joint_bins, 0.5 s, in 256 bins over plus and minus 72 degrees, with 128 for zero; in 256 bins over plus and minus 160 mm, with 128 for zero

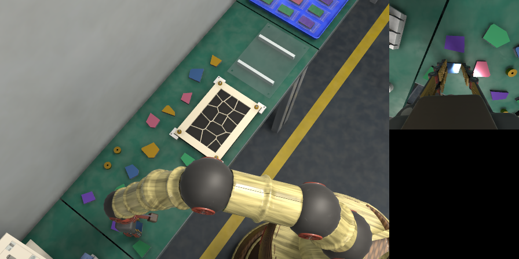R joints -14 31 32 87 0 31 -4, 595 137 26, -1 0 -100, 31 -95 0, 39. Torso joints 252. Base. Camera 261 308 1520, 18 -34 -92, -92 -40 -3

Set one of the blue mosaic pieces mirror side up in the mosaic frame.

139 114 130 140 127 128 128 68 128 128 128 128
